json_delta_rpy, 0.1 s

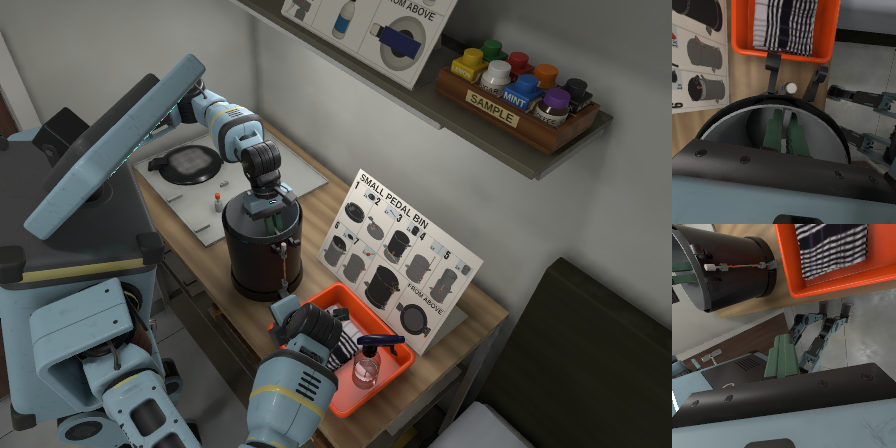R 326 -251 255, -5 63 -77, 13 -76 -63, 0. L 428 12 221, 1 -27 -96, -100 -7 1, 8. Base. Camera 123 -787 1137, 36 60 -72, 88 -47 5

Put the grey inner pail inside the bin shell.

{"left": {"position": {"x": -0.4, "y": 0.2, "z": -6.0}, "grip": 0.00}}
